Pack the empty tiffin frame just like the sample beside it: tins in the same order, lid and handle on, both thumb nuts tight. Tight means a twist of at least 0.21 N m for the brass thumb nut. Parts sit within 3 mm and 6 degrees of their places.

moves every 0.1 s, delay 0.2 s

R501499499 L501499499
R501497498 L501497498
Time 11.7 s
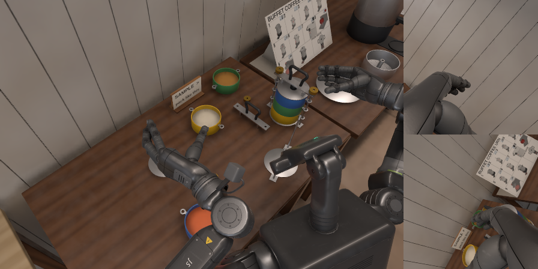C554 R582636396402515513517527595096t515488623i521606624m504606625r487607622l472604602e668677400 L487624347496511599598517502096t515512623i521394624m504394625r487393622l472396602e465658250

R502491497e500494498 L502491496501500500500e504492494
R502484496501500500500e502488495 L502484495e507483489
R502478495e504482492 L502478494501500501500e508474486
R502476496501500501500e505480491 L502476496e508469486
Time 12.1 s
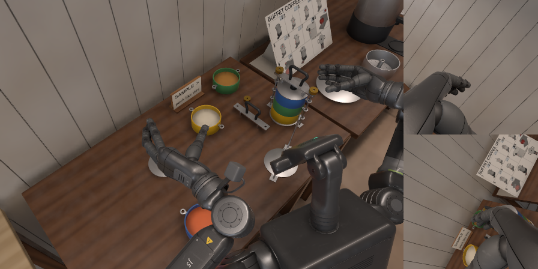C554 R583633396402515513517526595096t515488623i521606624m504606625r487607622l472604602e668674400 L487620346496510599598517502096t515512623i521394624m504394625r487393622l472396602e467655248

R501472497e504477491 L501473498e510465487
R501472499e503477491 L501473499500500500500e510466488
R500475500e503477491 L500475499e508468489
R500478500e505479491 L500477499e507469491
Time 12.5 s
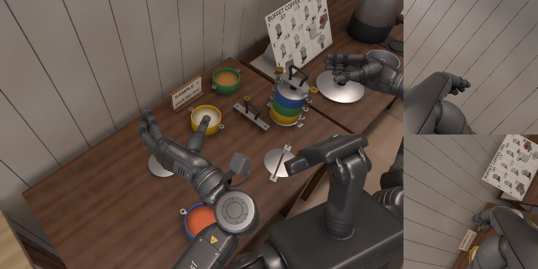C554 R583622394402514513516526595096t515488623i521606624m504606625r487607622l472604602e669664396 L488610345496510599598518502096t515512623i521394624m504394625r487393622l472396602e471641242

R500478499e505480491 L501478499e506469492
R501477499e505479491 L501477499e506468492
R501477500e505479491 L500478500e506468492
R501477500e505478491 L500477500e506468492
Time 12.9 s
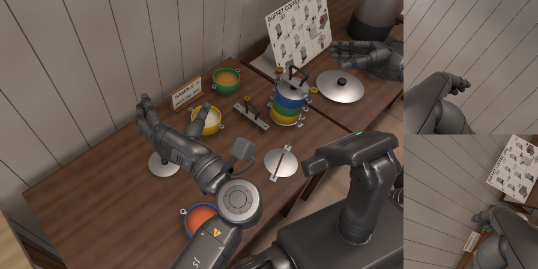C554 R583612394402514513516526595096t515488623i521606624m504606625r487607622l472604602e671656392 L488600345496510599598518502096t515512623i521394624m504394625r487393622l472396602e473628238

R500478501e504479491 L500478500e506469493
R500478501e504479492 L500478501e505470494
R500479501e503479492 L499478501e505470495
R500480501e503479492 L499479501e504471496
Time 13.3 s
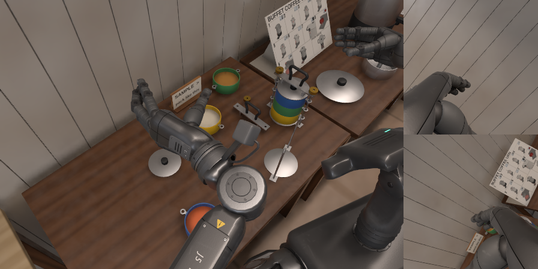C554 R583603394402514513516526595096t515488623i521606624m504606625r487607622l472604602e673647388 L488591345496510599598518502096t515512623i521394624m504394625r487393622l472396602e476615235

R499479501e503479493 L500479501e504471496
R499479501e502479493 L500480501e504471497
R499479501499500499500e501479494 L499478502e504471497
R499480502e501479494 L499479502499500499500e503472498
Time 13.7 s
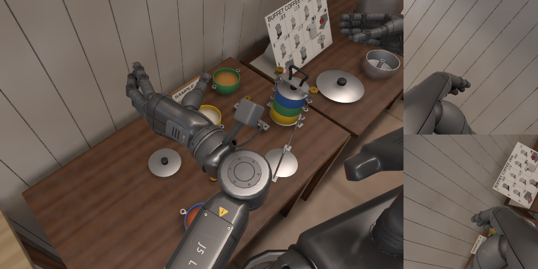C554 R583594395402514513516526595096t515488623i521606624m504606625r487607622l472604602e674638385 L488582345496510599598518502096t515512623i521394624m504394625r487393622l472396602e477603233

R499481503e502481494 L499481502e502473499
R500485503e504484494 L499485502e501475499
R500491502e503490496 L499491503e500482500
L499497503499500500500e499492501
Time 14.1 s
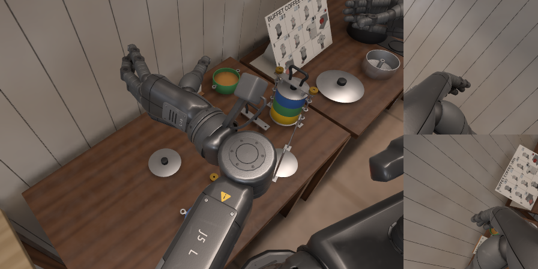C554 R583587396402515513516526595096t515488623i521606624m504606625r487607622l472604602e675631383 L487575346496510599599517502096t515512623i521394624m504394625r487393622l472396602e478592233

R499499502
hold
hold
hold
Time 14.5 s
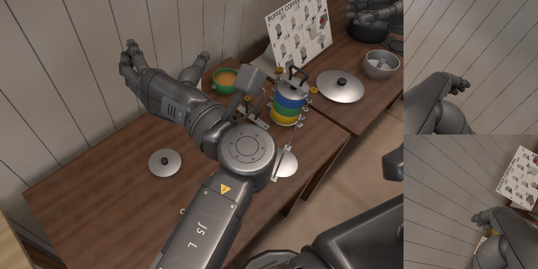C554 R582587396402515513517526595096t515488623i521606624m504606625r487607622l472604602e676630383 L487574347496511599599517502096t515512623i521394624m504394625r487393622l472396602e478590233

hold
B500499502
B500495509
B500490519
B500484530
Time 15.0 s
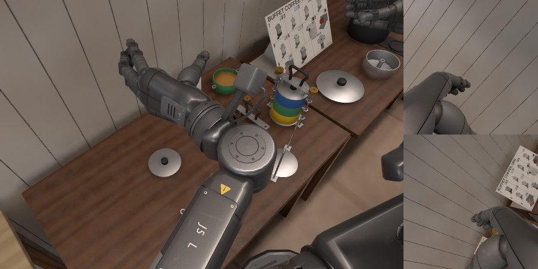C554 R582586396402515512516526595096t515488623i521606624m504606625r487607622l472604602e675630384 L487574346496511599599517502096t515512623i521394624m504394625r487393622l472396602e479590232

B500479540
B500474550
B500470557
B500466564
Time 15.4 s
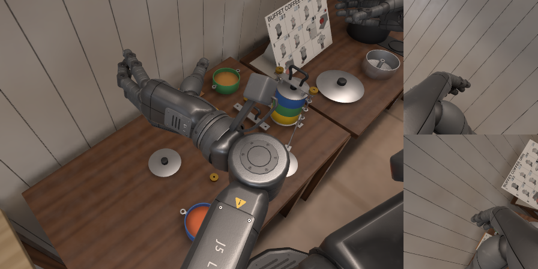C554 R577586398401515503507526596096t515488623i521606624m504606625r487607622l472604602e671630396 L488574339486511598598517512096t515512623i521394624m504394625r487393622l472396602e494589224

B501462571
B501460575
B501459579
B501458582
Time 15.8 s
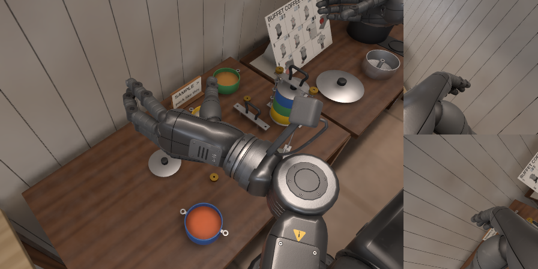C554 R568586400403515483488526596096t515488623i521606624m504606625r487607622l472604602e660630418 L492574324467511594594517531096t515512623i521394624m504394625r487393622l472396602e521590212

B502458580
B502458579
B501460576
B501462572
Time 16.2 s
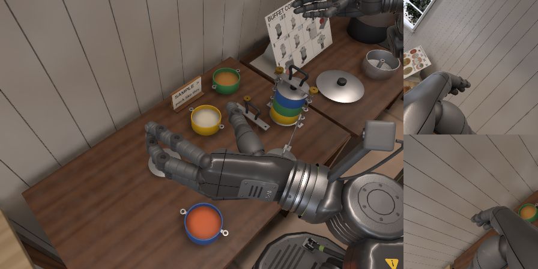C554 R557586400410515460465526590096t515488623i521606624m504606625r487607622l472604602e641630439 L501574309445511583583517552096t515512623i521394624m504394625r487393622l472396602e556590207

B501466565
B500469560
B500473551
B500478542
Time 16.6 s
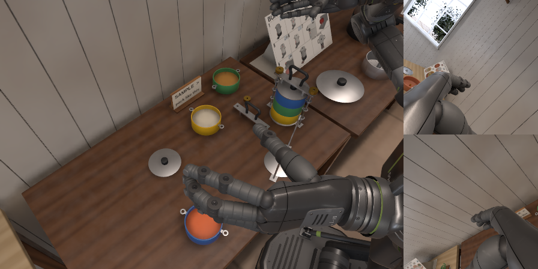C554 R547586399420515442447526581096t515488623i521606624m504606625r487607622l472604602e622630453 L511574297429511570571517569096t515512623i521394624m504394625r487393622l472396602e585590208

B500483532
B500489522
B500494512
hold
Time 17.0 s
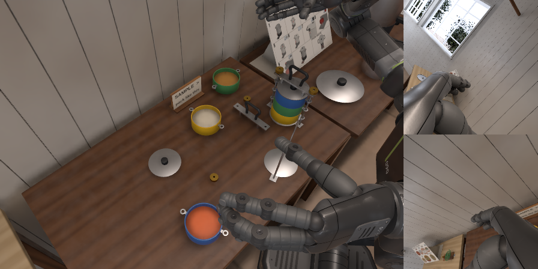C554 R541586397427515433438526574096t515488623i521606624m504606625r487607622l472604602e611630459 L518574292422511561562517577096t515512623i521394624m504394625r487393622l472396602e600590212

hold
hold
hold
L500499501
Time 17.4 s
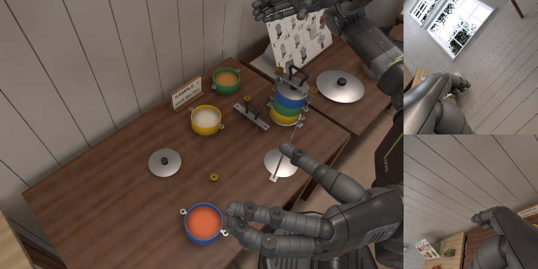C554 R541586396428515432437526573096t515488623i521606624m504606625r487607622l472604602e610630459 L518574291421511560561517577096t515512623i521394624m504394625r487393622l472396602e601590212

hold
hold
hold
hold
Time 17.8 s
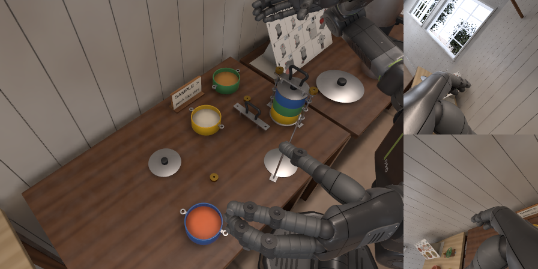C554 R541586396428515432437526573096t515488623i521606624m504606625r487607622l472604602e610630459 L518574291421511560561517577096t515512623i521394624m504394625r487393622l472396602e601590212

R500500499499499500500
R501501498498498499500
R502503497498497498500e505500502
R503503495497496497500
R504504493495495497500e506500502
R505505491493494496500e509501504
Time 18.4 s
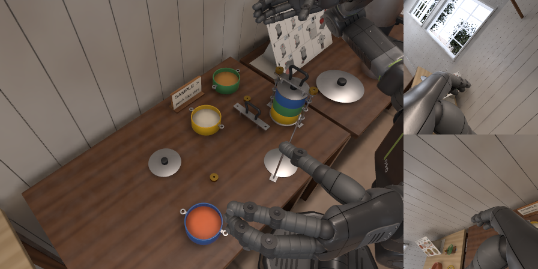C554 R541587395430515430435529570096t515488623i521606624m504606625r487607622l472604602e611630460 L518574291421511560561517577096t515512623i521394624m504394625r487393622l472396602e601589212

R507506490492493495500e511500504
R509506489491492494500e510502504
R510506489489491493500e510502503
R512505488487491492500e513503505
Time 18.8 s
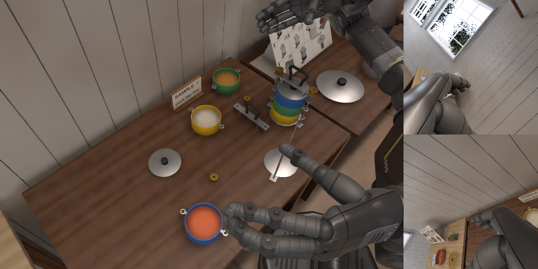C554 R544589390438511422431540561096t515488623i521606624m504606625r487607622l472604602e615630461 L518574291421511560561517577096t515512623i521394624m504394625r487393622l472396602e601590212

R513504487485490491500e514501504
R516502487483489490500e518501505
R517500487481490489500e518501505
R519498488479490488500e518502504
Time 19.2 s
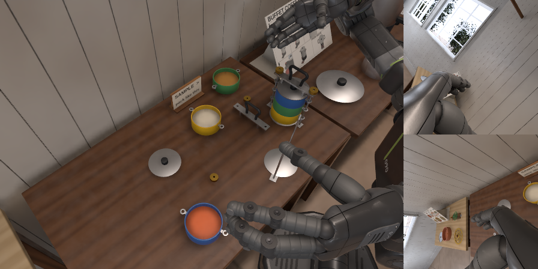C554 R550591385450501413430559541096t515488623i521606624m504606625r487607622l472604602e621631463 L518574291421511560561517577096t515512623i521394624m504394625r487393622l472396602e601590212

R520495489477490487500e519503504
R520491492475490486500e521503504
R520488494473490485500e521502503
R520484497470491484500e523504503
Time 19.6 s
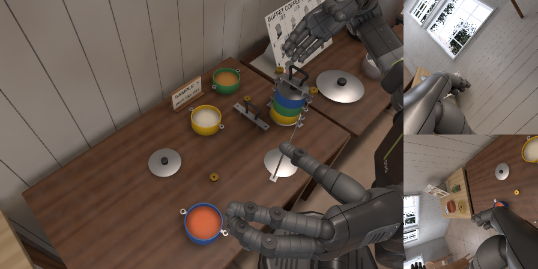C554 R559589380461481410439579510096t515488623i521606624m504606625r487607622l472604602e629632465 L518574291421511560561517577096t515512623i521394624m504394625r487393622l472396602e601589212

R519480501468492483500e523504502
R516477506467493482500e524503502
R513475511465494481500e525503502
R510473517463495481500e526504500
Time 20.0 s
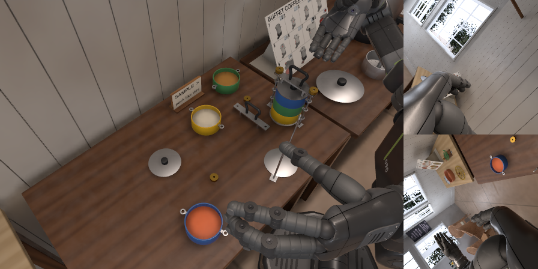C554 R567581379463452420461586467096t515488623i521606624m504606625r487607622l472604602e639633466 L518574291421511560561517577096t515512623i521394624m504394625r487393622l472396602e601590212

R507473523461496480500e526505499
R503473529461497479500e526504498
R499476535460497478500e527503497
R496480542458498477500
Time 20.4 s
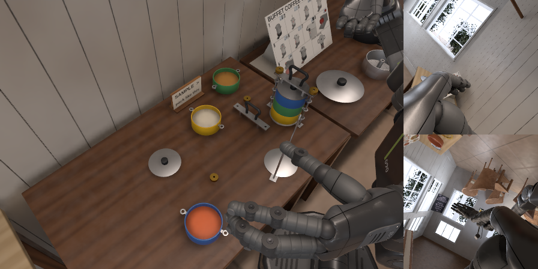C554 R571569388449429451486563424096t515488623i521606624m504606625r487607622l472604602e650635465 L519574291421511560561517577096t515512623i521394624m504394625r487393622l472396602e601590212

R493486547457499477500
R492492550457500477500e529503494
R490499553456501477500e527503494
R490508554455501477500e526505493
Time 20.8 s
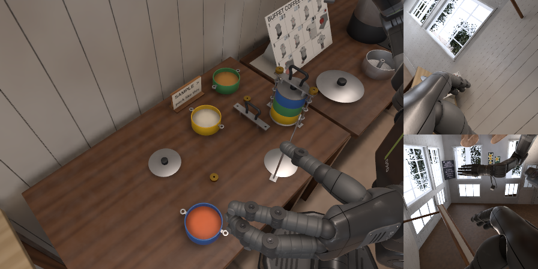C554 R569562408426433493501509400096t515488623i521606624m504606625r487607622l472604602e662636463 L519574291421511560561517577096t515512623i521394624m504394625r487393622l472396602e601590212

R492516553456501477500
R494524551456502477500
R496531548456502477500
R498537543455502477500e524504489
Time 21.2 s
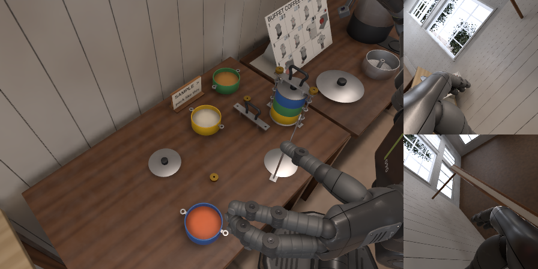C554 R565568432409469527492448415096t515488623i521606624m504606625r487607622l472604602e673637459 L519574291421511560561517577096t515512623i521394624m504394625r487393622l472396602e601590212

R501543538456501478500e522504488
R505547530457501479500e523505487
R509548523458501479500e523503486
R512549515459501479500e522503486
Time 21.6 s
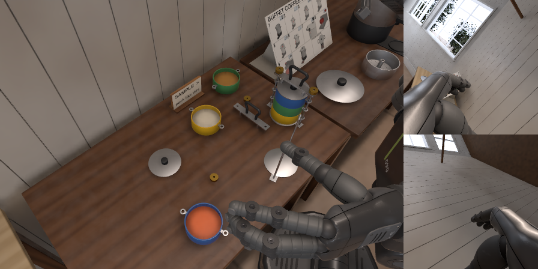C554 R565586450407520532468414462096t515488623i521606624m504606625r487607622l472604602e683638454 L519574291421511560561517577096t515512623i521394624m504394625r487393622l472396602e601590212

R515547507461500481500e519504486
R517545500462499482500
R519541494463499482500
R519537489465498483500
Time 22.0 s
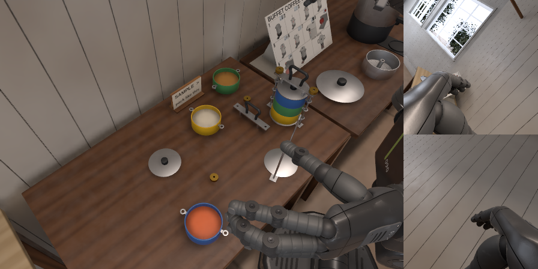C554 R571608455419558508443419513096t515488623i521606624m504606625r487607622l472604602e692640448 L519574291421511560561517577096t515512623i521394624m504394625r487393622l472396602e601590212

R520532484467498485500
R521527481468497485500
R521522480470496486500
R520517479473496488500
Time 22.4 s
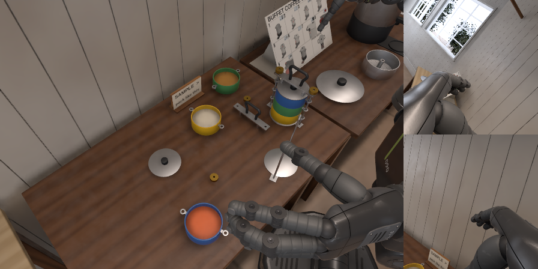C554 R581624448435571473427450546096t515488623i521606624m504606625r487607622l472604602e699640442 L519574291421511560561517577096t515512623i521394624m504394625r487393622l472396602e601590212

R520514478475496489500
R519509478477496490500
R518506480479496491500
R516503482481496492500
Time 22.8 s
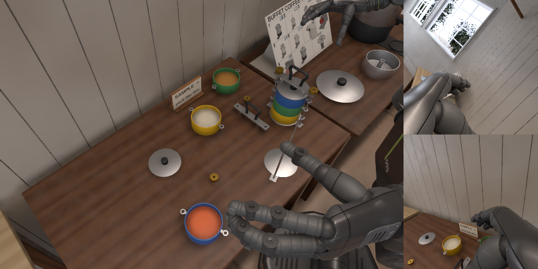C554 R591631438449564443418483555096t515488623i521606624m504606625r487607622l472604602e704641436 L519574291421511560561517577096t515512623i521394624m504394625r487393622l472396602e601590212

R514501483483496494500
R512500485485496495500
R511499487487496496500e505498492
R509499489489496496500
